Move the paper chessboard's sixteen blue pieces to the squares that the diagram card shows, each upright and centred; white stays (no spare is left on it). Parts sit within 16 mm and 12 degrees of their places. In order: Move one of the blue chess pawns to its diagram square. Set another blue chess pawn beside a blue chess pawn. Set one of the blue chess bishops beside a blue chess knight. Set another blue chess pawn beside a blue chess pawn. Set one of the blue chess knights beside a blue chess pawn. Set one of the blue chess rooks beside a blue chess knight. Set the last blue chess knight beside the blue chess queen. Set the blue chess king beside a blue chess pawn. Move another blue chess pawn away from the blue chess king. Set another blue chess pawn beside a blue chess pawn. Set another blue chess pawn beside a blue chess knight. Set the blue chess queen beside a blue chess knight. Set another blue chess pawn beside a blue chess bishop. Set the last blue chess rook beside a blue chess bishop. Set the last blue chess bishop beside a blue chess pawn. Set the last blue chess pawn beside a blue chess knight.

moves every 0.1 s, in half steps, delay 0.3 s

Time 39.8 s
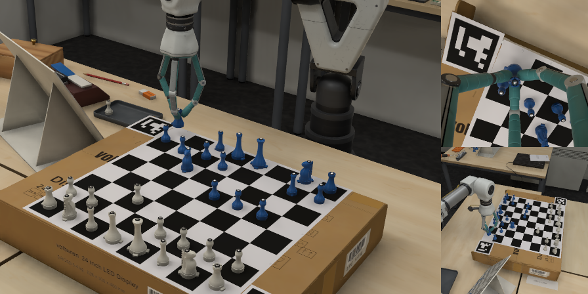C527 R481661602500600500574500433008t500490699i509506699m491505699e441585685

R561466461500510500500e517468444
R586470442500512500500
R601472429500512500500
R610470426500512500500
R612472425500512500500e553466392
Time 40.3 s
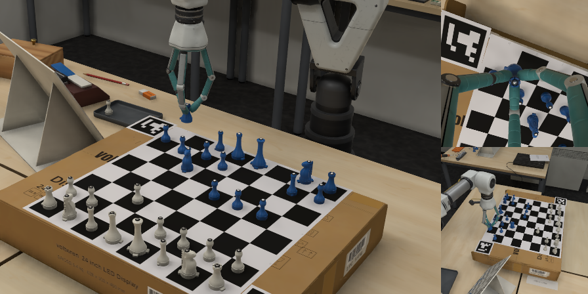C527 R489655596500600500570500429008t500490699i509505699m491505699e444579675

R614472425499512498500e560468394
R614470423497512499500e566466400
R614472423497512499500
R612478425498512501500
R610500426500512500500
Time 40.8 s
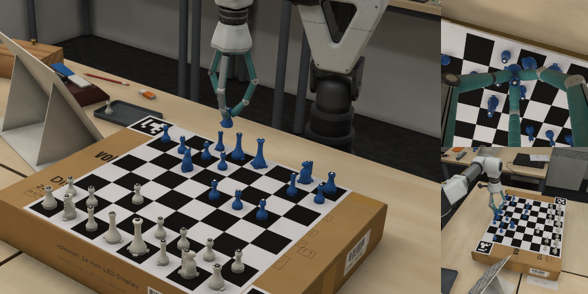C527 R513649579500600500563500422008t500490699i509505699m491505699e457571651

R603522430500514500500e577506414
R577558447499514498500e554526434
R549582469497512499500e530536457
R521588487497512499500
R508578498497512499500t500503500i494497498m506497498
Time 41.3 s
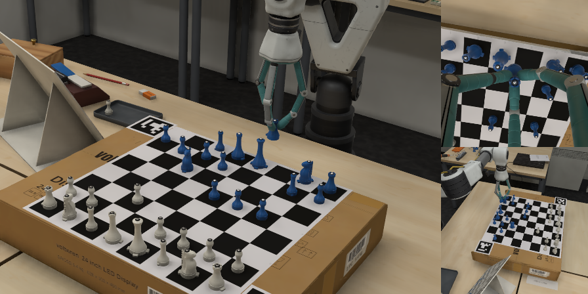C527 R535651563499600501555501417008t500490699i509506699m491505699e474570630

R503554501498510501500
R503534501498508501500i496498499m505498499
Rt500501499i499499499m501499499
R503506501t500500499i501500500m499500500
Rt500499499i501501500m499500500
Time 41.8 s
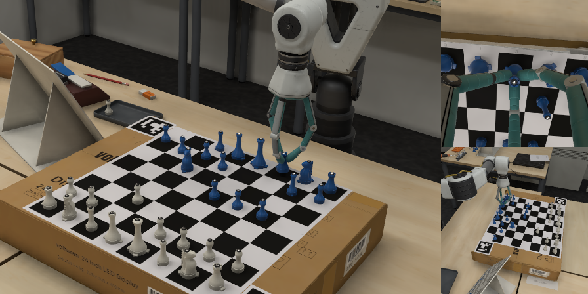C527 R538666561500600500548500412008t500489700i509505699m492505699e475577626

Rt500498500i502501500m498501500
Rt500497500i502501500m498501500
Rt500494500i505503500m494503500
Rt500492500i507504500m493504500
Rm494504500
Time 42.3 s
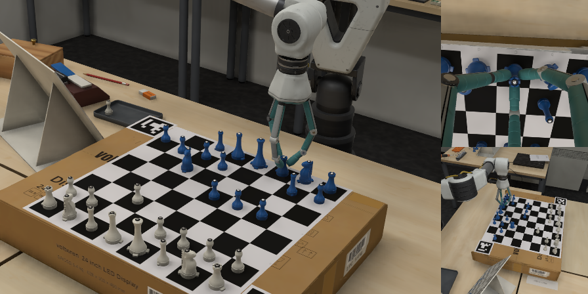C527 R538667561500600500547500412013t500487699i511507699m489506699e475578626

hold
hold
hold
R503484501500506500500
R506468500502514499500t500496500i503502500m497502500
R515448493502522499500t500495500i504502500m495502500
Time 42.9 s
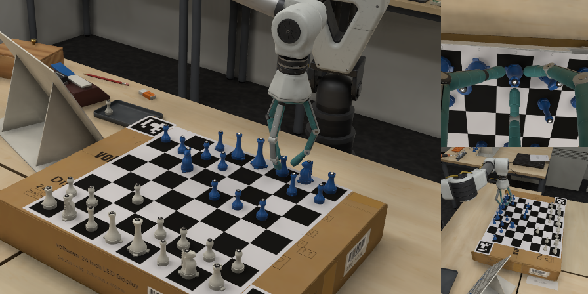C527 R538667561500600500547500412030t500479699i518511699m482511699e475578626

R529442484500526500500i504502500m496502500
R546450472500528500500e541472478
R556468467500528500500
R553484468500524500500
R542494476500518500500
